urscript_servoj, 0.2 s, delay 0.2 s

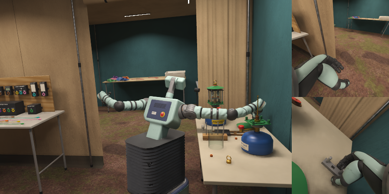R joints 62 85 -15 53 134 -91 -18, 637 -560 13, -4 8 -100, 89 46 0, 28, tips 12 19 105, 17 59 105, 3 59 105. L joints -66 13 88 95 151 -82 45, -2 620 143, 64 -19 -74, -8 -98 19, 30, tips 13 -18 104, 18 -61 105, 3 -60 105. Torso joints 18. Base. Camera -1318 -1248 638, 69 70 -18, 70 -71 -7
servoj([1.0847, 1.4863, -0.2700, 0.9232, 2.3415, -1.5924, -0.3189]) # right
rq_move(167) # right
set_thumb([0.012, 0.019, 0.105]) # right
set_index([0.017, 0.059, 0.105]) # right
set_middle([0.003, 0.059, 0.105]) # right
servoj([-1.1546, 0.2325, 1.5440, 1.6645, 2.6381, -1.4396, 0.7847]) # left
rq_move(160) # left
set_thumb([0.013, -0.018, 0.104]) # left
set_index([0.018, -0.061, 0.105]) # left
set_middle([0.003, -0.060, 0.105]) # left
set_torso([0.018])
set_base([0.000, 0.000, 0.0000])

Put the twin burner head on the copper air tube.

servoj([1.0619, 1.3886, -0.0472, 0.9157, 2.1924, -1.7236, -0.2448]) # right
set_thumb([0.013, 0.018, 0.105]) # right
servoj([-1.1548, 0.2325, 1.5439, 1.6654, 2.6374, -1.4388, 0.7852]) # left
rq_move(159) # left
set_index([0.018, -0.060, 0.105]) # left
set_middle([0.003, -0.061, 0.105]) # left
